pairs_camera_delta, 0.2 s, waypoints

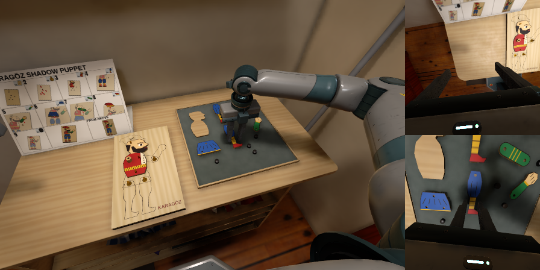R 126 10 741, 0 66 76, 98 -15 13, 30. L -524 2 405, 0 66 75, 96 -21 18, 128. Base. Head -16 49. Camera 602, 0 -66 -75

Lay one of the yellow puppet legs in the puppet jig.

R: position x=+0 y=+7 z=+8 rotation rx=+0.1 ry=+0.2 rz=+0.4 | L: position x=+0 y=+0 z=+1 rotation rx=+0.0 ry=-0.1 rz=+0.0 | base forward=+0 left=+0 turn_left=+0.0
